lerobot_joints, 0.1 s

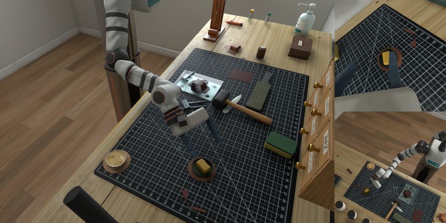R joints 8 35 77 8 -39 -147, 530 -496 81, 72 -37 -59, -46 -89 0, 96. Torso joints 904. Camera 645 -907 691, -32 63 -71, 89 45 0
{"j1.pos": 8.3, "j2.pos": 35.0, "j3.pos": 77.4, "j4.pos": 8.5, "j5.pos": -38.9, "j6.pos": -147.1, "grip.pos": 100, "t1.pos": 904.1}

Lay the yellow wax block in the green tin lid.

{"j1.pos": -3.1, "j2.pos": 44.0, "j3.pos": 93.1, "j4.pos": 9.7, "j5.pos": -44.8, "j6.pos": -135.9, "grip.pos": 100, "t1.pos": 904.1}
